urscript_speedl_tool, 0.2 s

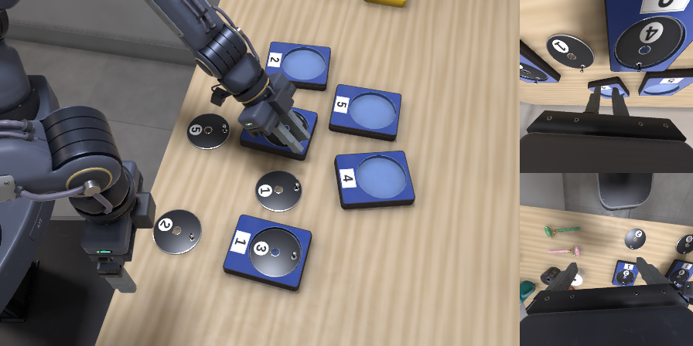R -184 649 279, 0 100 0, 1 0 100, 110. L 54 808 546, 60 75 -29, 45 0 89, 20. Camera 887, -2 86 51, 100 2 0

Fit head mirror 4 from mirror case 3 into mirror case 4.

speedl(in_tool([0.000, 0.000, 0.000, 0.00, 0.00, 0.00]), a=5) # right
rq_move(0) # right
speedl(in_tool([0.043, 0.133, -0.028, 0.27, -0.03, 0.30]), a=5) # left
rq_move(209) # left
